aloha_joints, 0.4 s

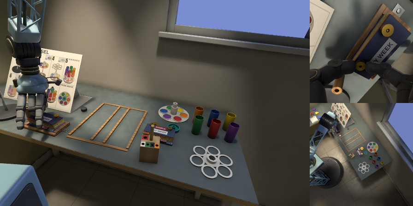R joints 3 54 32 105 -42 39 -141, 643 232 851, -8 -2 -100, -96 -27 8, 16, tips 0 -22 157, 30 115 165, 0 17 159, -30 115 165. Torso joints 580. Camera 55 -239 1268, 88 -4 -48, 1 -100 9
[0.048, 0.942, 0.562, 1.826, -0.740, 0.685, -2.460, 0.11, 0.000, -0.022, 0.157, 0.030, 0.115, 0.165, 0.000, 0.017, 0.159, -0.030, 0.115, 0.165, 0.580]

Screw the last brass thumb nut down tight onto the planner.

[-0.031, 0.886, 0.413, 1.853, -0.491, 0.548, -1.830, 0.01, 0.000, -0.021, 0.157, 0.030, 0.113, 0.167, 0.000, 0.015, 0.159, -0.030, 0.113, 0.167, 0.580]
